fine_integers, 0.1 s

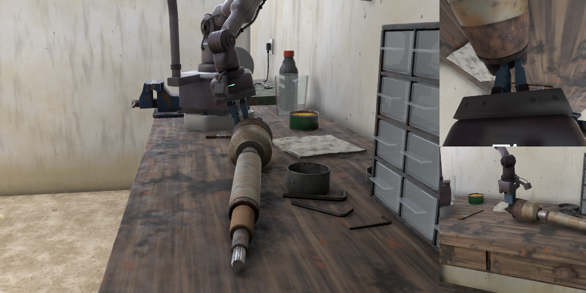R 234 -358 978, 19 16 -97, -91 -34 -23, 11. Camera 626 -1290 1169, -42 87 -25, 90 43 -2
23377,-35757,97805,-23887,16465,-958,1132

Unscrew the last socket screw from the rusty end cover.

23264,-35799,97929,-22344,15722,-2400,2433
